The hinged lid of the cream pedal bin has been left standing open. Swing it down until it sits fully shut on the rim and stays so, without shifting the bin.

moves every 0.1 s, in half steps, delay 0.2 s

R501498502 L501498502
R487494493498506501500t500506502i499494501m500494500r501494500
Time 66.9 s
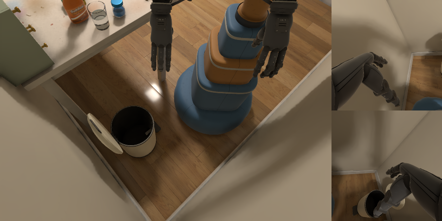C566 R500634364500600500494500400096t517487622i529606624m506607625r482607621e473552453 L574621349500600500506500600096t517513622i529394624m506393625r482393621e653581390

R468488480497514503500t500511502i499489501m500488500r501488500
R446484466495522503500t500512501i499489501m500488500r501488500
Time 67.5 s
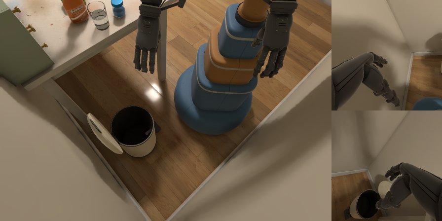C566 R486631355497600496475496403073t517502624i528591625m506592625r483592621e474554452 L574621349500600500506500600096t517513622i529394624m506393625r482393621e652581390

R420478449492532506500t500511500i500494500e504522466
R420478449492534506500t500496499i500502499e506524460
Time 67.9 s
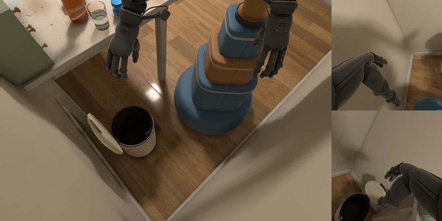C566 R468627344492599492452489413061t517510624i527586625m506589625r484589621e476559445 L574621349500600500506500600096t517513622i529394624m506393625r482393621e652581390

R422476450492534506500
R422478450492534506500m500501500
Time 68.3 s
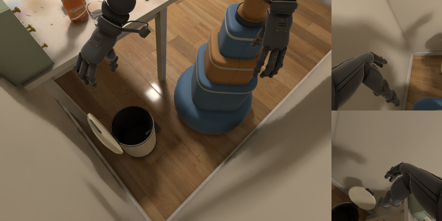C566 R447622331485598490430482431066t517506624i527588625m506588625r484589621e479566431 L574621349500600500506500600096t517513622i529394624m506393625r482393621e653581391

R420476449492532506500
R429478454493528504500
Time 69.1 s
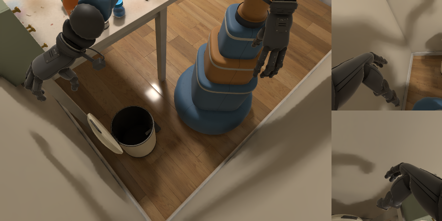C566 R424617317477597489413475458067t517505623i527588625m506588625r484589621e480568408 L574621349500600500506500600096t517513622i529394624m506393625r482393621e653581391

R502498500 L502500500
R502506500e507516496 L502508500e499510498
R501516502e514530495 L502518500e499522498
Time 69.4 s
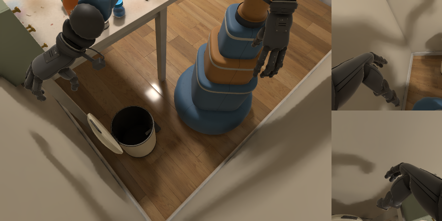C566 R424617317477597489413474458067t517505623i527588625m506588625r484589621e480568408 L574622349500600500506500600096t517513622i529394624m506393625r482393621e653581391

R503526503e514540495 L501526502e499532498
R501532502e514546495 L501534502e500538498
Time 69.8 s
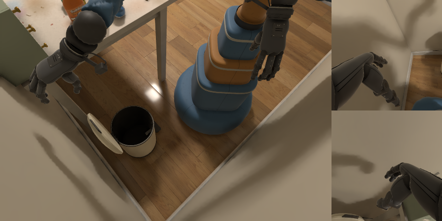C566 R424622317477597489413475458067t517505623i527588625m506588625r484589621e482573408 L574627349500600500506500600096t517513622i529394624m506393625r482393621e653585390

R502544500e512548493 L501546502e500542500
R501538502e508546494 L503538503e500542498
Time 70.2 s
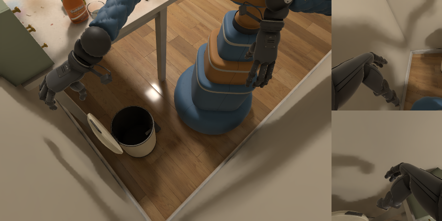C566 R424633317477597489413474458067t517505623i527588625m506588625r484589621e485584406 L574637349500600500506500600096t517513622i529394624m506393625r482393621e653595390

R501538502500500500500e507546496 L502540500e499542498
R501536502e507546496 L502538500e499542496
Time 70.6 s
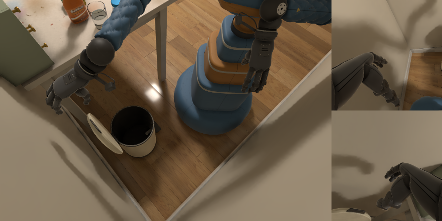C566 R424642317477597489413474457067t517505623i527588625m506588625r484589621e487594406 L574646349500600500506500600096t517513622i529394624m506393625r482393621e653604390

R501538502e505546495 L501540502502500500500e501542488
R501540502e507546496 L501544502e500542490
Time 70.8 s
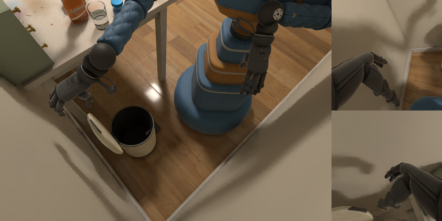C566 R424647317477597489413474458067t517505623i527588625m506588625r484589621e488599405 L574651350500600500506500600096t517513622i529394624m506393625r482393621e653609389

R501538502e507546496 L501544502502500500500e501542494
R502536500e505546495 L503544503502500500500e500542498
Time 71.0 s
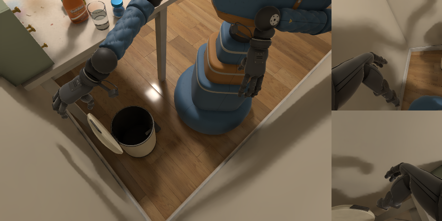C566 R424652317477597489413474457067t517505623i527588625m506588625r484589621e489607405 L574657350500600501506499600096t517513622i529394623m506393625r482393621e653615388

R501538502e505546495 L503546505504500501500e499544498
R501538502e507546496 L501548504e499544498
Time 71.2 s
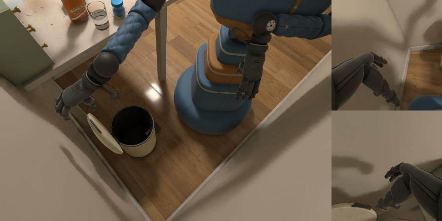C566 R424656317477597489413474458067t517505623i527588625m506588625r484589621e489610405 L574661350500600502506498600096t517513622i529394624m506393625r482393621e653618388

R501536502e507546496 L501544504502500499500e499542498
R502534500e508544494 L501542504504500499500e497542497
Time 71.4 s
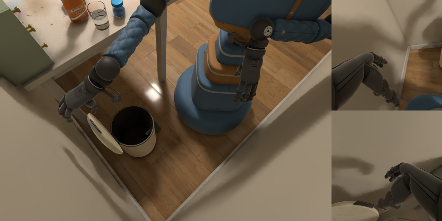C566 R424660317477597489413474458067t517505623i527588625m506588625r484589621e490615405 L574666350500600503506497600096t517513622i529394624m506393625r482393621e653623388

R502534500e508544494 L501544504e499542498
R502534500e508544494 L503544505504500501500e501542496
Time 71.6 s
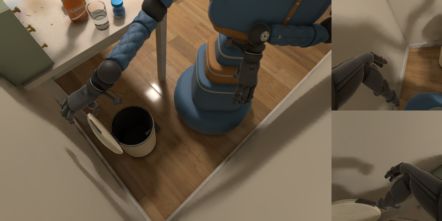C566 R424666317477597489413474457067t517505623i527588625m506588625r484589621e491622404 L574673351501600505506495600096t517513622i529394623m506393625r482393621e653630387

R501536502e508546494 L503546505e501542496
R501536502e510548492 L501546504504500501500e499544498
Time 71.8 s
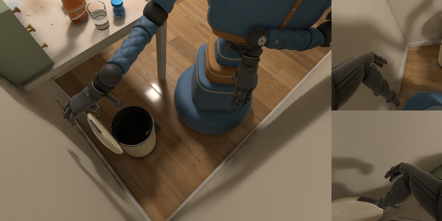C566 R424669317477597489413474458067t517505623i527588625m506588625r484589621e492625404 L574677351500600506506494600096t517513622i529394624m506393625r482393621e653632387

R502530500e510548492 L501542504504500499500e497544497
R502522500e508546492 L501530504e497542495
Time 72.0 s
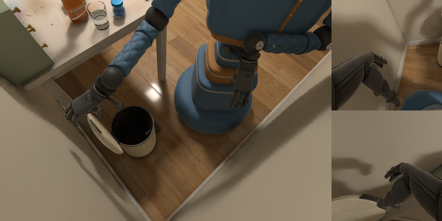C566 R424674317477597489413474458067t517505623i527588625m506588625r484589621e493632403 L574683351500600508506492600096t517513622i529394623m506393625r482393621e653639387

R502512500e510532492 L501518502e499528496
Re510516492 L501508502e500512498
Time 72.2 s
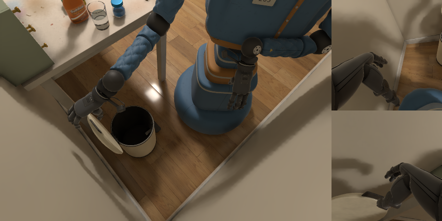C566 R424677317477597489413474457067t517505623i527588625m506588625r484589621e494635403 L574686352501600509506491599096t517513622i529394623m506393625r482393621e653641387

hold
hold
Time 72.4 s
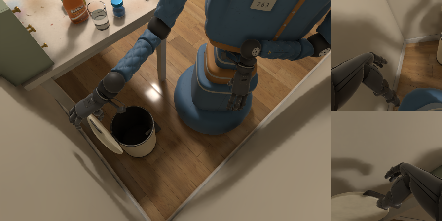C566 R425678317477597489413474458067t517505623i527588625m506588625r484589621e495640402 L574688352501600509506491599096t517513622i529394624m506393625r482393621e653645386

hold
hold
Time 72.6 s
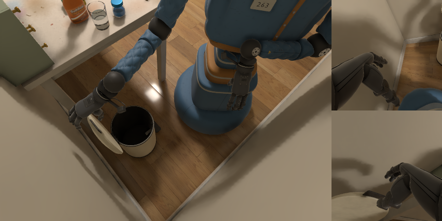C566 R425678317477597489413474458067t517505623i527588625m506588625r484589621e495640402 L574688352501600509506491599096t517513622i529394624m506393625r482393621e653645386

R503520503
R507544506
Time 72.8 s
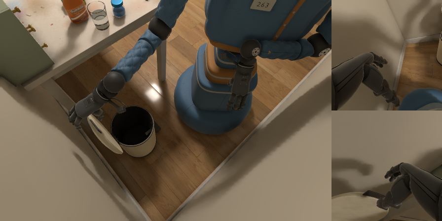C566 R425678317477597489413474458067t517505623i527588625m506588625r484589621e495640402 L574688352501600509506491599096t517513622i529394624m506393625r482393621e653645386

R514560512
R526558521
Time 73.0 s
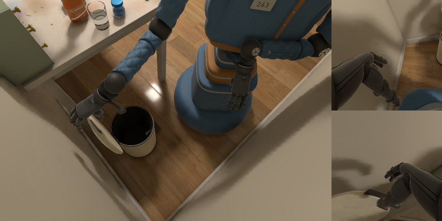C566 R425683318477597489413474458067t517505623i527588625m506588625r484589621e497640402 L574688352501600509506491599096t517513622i529394624m506393625r482393621e653645386

R547534542497502503500
R567508562496504507500e555516571
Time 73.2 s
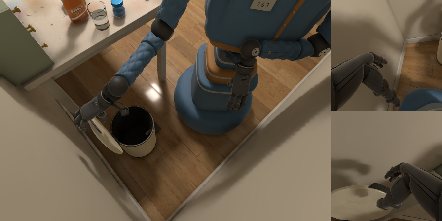C566 R427690319477597489413474458067t517505623i527588625m506588625r484589621e499641403 L574688352501600509506491599096t517513622i529394623m506393625r482393621e653645386

R577502570495504511500e546506591
R579510571494504515500e532496594
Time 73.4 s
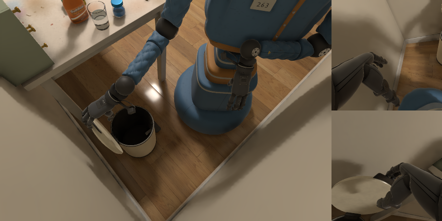C566 R434691326474596488413471459067t517505623i527588625m506589625r484589621e506643410 L574688352501600509506491599096t517513622i529394624m506393625r482393621e653645386

R578520569492506517500e529490585
R576528566492508517500e526486572
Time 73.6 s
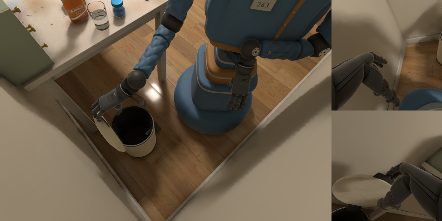C566 R441692331470595487414468460067t517505623i527588625m506589625r484589621e508643416 L574688352501600509506491599096t517513622i529394624m506393625r482393621e653645386

R573540563492508517500e519486556
R568552560491506518500e507488539
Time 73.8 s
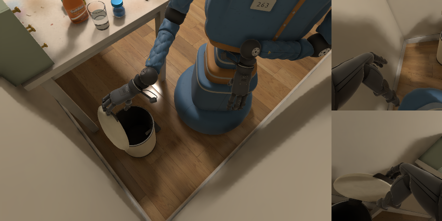C566 R449694338464592485415461464067t517505623i527588625m506589625r484589621e511642426 L574688352501600509506491599096t517513622i529394624m506393625r482393621e653645386

R562564556493506521500e496492517
R558570549493508521500e488500491
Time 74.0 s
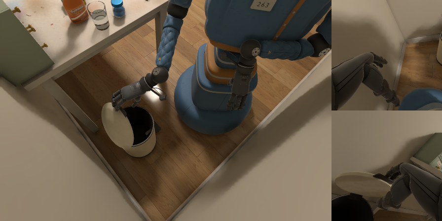C566 R457699345457589484417454467067t517505623i527588625m506589625r484589621e514640432 L574688352501600509506491599096t517513622i529394624m506393625r482393621e653645386

R551576543491508518500e486510466
R544580538491508518500e501518447
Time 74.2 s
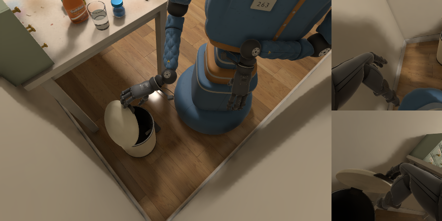C566 R463707351450585483421447470067t517505623i527588625m506589625r484589621e514639435 L574688352501600509506491599096t517513622i529394624m506393625r482393621e653645386

R534576531494506517500e522524433
R529570524495504511500e537522427
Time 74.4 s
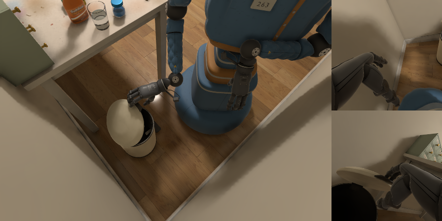C566 R469718356441579481425439475067t517505623i527588625m506589625r484589621e512642428 L574688352501600509506491599096t517513622i529394623m506393625r482393621e653645386

R520556517498504508500
R514542512499504506500
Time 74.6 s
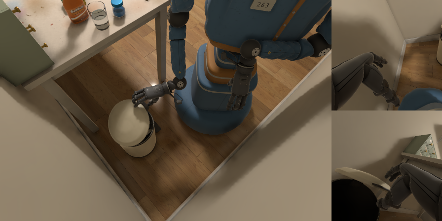C566 R472725358437575480428434478067t517505623i527588625m506589625r484589621e516644420 L574688352501600509506491599096t517513622i529394624m506393625r482393621e653645386

R508522508
R503506505
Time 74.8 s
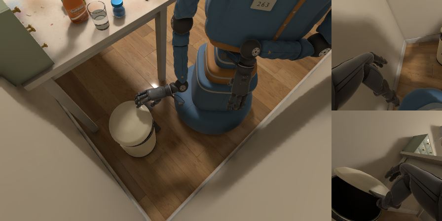C566 R473729359435574481429432479068t517505623i527588625m506589625r484589621e518645416 L574688352501600509506491599096t517513622i529394623m506393625r482393621e653645386

hold
Rt500500501
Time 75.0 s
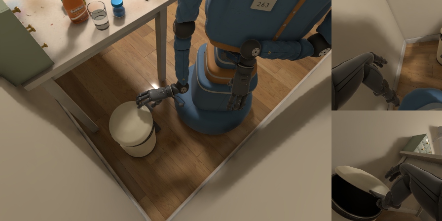C566 R474731360435573481430432479068t517505623i527588625m506589625r484589621e520646411 L574688352501600509506491599096t517513622i529394624m506393625r482393621e653645386

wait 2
R500496502t500502500
hold
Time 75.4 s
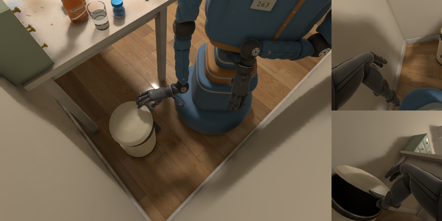C566 R474731360435574481429432479069t517503624i527588625m506589625r484589621e520645411 L574688352501600509506491599096t517513622i529394624m506393625r482393621e653645386

R500496502t500503500
hold
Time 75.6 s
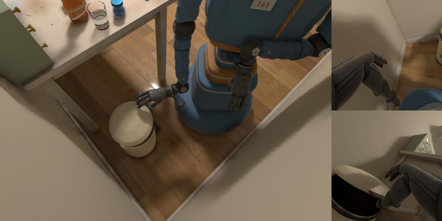C566 R474731360435574481429432479069t517503624i527588625m506589625r484589621e520645411 L574688352501600509506491599096t517513622i529394624m506393625r482393621e653645386

Rt500503500
hold
R500496500 L501500502
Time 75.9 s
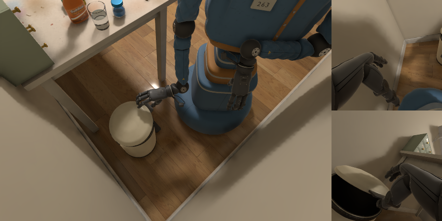C566 R474731360435574481429432479068t517504624i527588625m506589625r484589621e520645411 L574688352501600509506491599096t517513622i529394624m506393625r482393621e653645386

R500494500e494506515 L501506502502500500500e500508498
Re491514529 L501516502e501518486
Re491520535 L502522500e505524470
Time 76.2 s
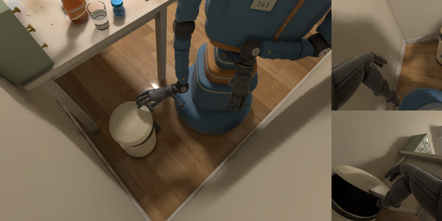C566 R474731360435574481429432479067t517505624i527588625m506589625r484589621e520645411 L574689352501600509506491599096t517513622i529394623m506393625r482393621e653645386

Re491522537 L500526500e504528466
Re489524538 L501534502e502532474
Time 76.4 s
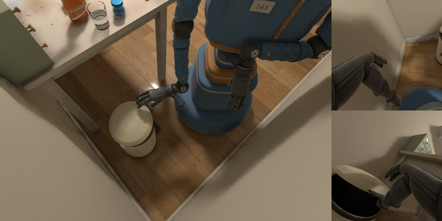C566 R474731360435574481429432479067t517505624i527588625m506589625r484589621e519647414 L574691352501600510506490599096t517513622i529394624m506393625r482393621e653647385

Re489526536 L501540504502500500500e501538486
Re490526533 L501542504504500499500e499542494
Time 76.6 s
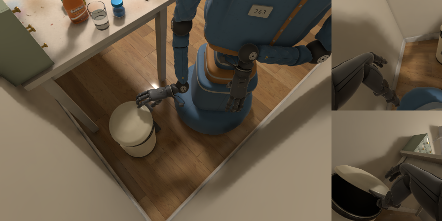C566 R474731360435574481429433479067t517505624i527588625m506589625r484589621e518649418 L574695352501600510506490599096t517513622i529394623m506393625r482393621e654650382

Re491524529 L501542506506500499500e499542496
Re492522525 L501540506e500538498
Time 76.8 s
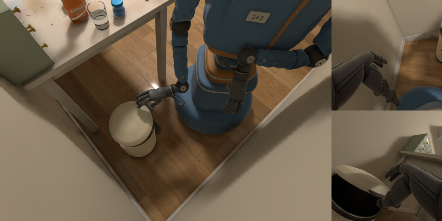C566 R474731360435574481429432479067t517505624i527588625m506589625r484589621e516653424 L574701353501599511506489599096t517513622i529394623m506393625r482393621e654656380

R500498502e493518519 L501534504504500501500e500532498
Re495514511 L501526504e500524498
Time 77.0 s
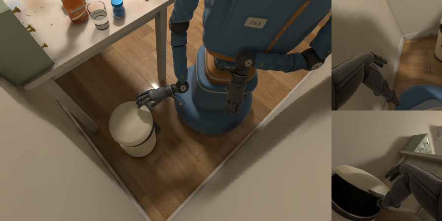C566 R474731360435574481429433479067t517505624i527588625m506589625r484589621e516656427 L574706353501599513506487599096t517513622i529394623m506393625r482393621e654660379

Rt501501500 L501516504502500500500e500516498
R502498500 Le500508500
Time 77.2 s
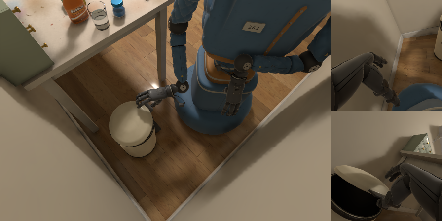C566 R474731360435574481429432479067t517505624i527588625m506589625r484589621e515657429 L574709354501599515506485599096t517513622i529394623m506393625r482393621e654663379

hold
hold
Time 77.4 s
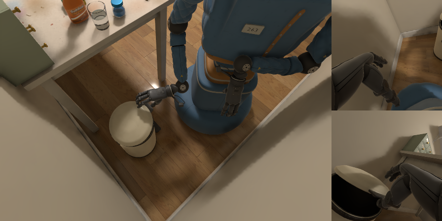C566 R474731360435574481429432479067t517505624i527588625m506589625r484589621e515658430 L574710354501599515506485599096t517513622i529394623m506393625r482393621e654664379

hold
R507530504499500504500e496512466
R511556507498502508500e505524439
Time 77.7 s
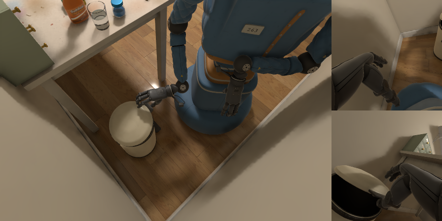C566 R474731360435574481429432479067t517505624i527588625m506589625r484589621e515658430 L574710354501599515506485599096t517513622i529394623m506393625r482393621e654664379

R505552503e514522442 L500500500
R505536503500502502500e514514458
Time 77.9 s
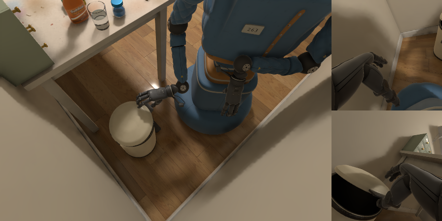C566 R475734361434573481430432479067t517505624i527588625m506589625r484589621e514659427 L574710354501599515506485599096t517513622i529394623m506393625r482393621e654664379

R503524503e512508468
R501520502
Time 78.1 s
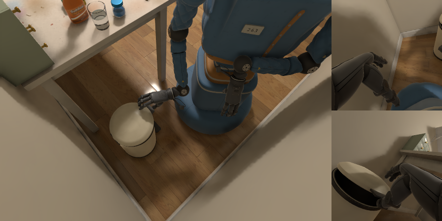C566 R475740361432571481432429480067t517505624i527588625m506589625r484589621e516662420 L574710354501599515506485599096t517513622i529394623m506393625r482393621e654664379

R500514500
R502510500t500501500
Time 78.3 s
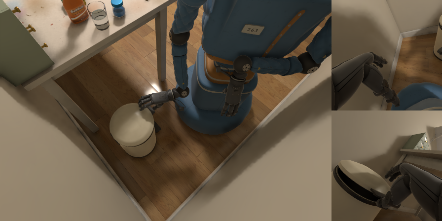C566 R475743361432570481432429481067t517505624i527588625m506589625r484589621e518663415 L574710354501599515506485599096t517513622i529394623m506393625r482393621e654664379

R500508500
R500506500
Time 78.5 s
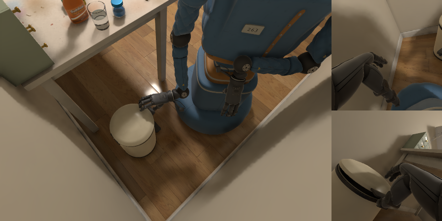C566 R475745361432571481432429481067t517505624i527588625m506589625r484589621e518663414 L574710354501599515506485599096t517513622i529394623m506393625r482393621e654664379

R500506500t500501500
R500508500
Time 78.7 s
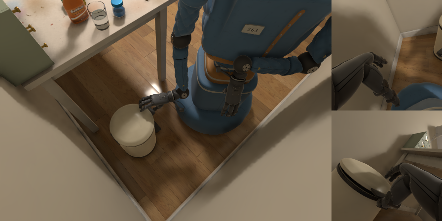C566 R475746361432571481432429481068t517505624i527588625m506589625r484589621e519664412 L574710354501599515506485599096t517513622i529394623m506393625r482393621e654664379

R500508500
R500506500t500501500
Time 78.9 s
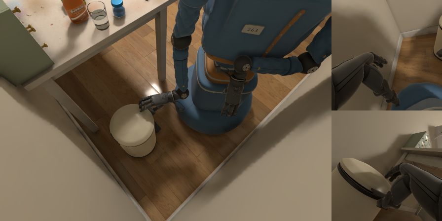C566 R475747361432571481432429481068t517505624i527588625m506589625r484589621e519664411 L574710354501599515506485599096t517513622i529394623m506393625r482393621e654664379

R500506500
R501508502t500501500
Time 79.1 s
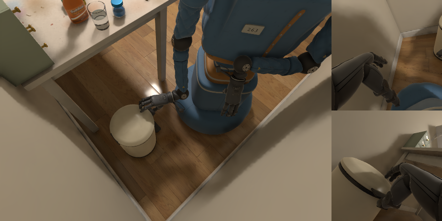C566 R475748361432571481432429481068t517505623i527588625m506589625r484589621e520664409 L574710354501599515506485599096t517513622i529394623m506393625r482393621e654664379

R501504502
Rt500499500
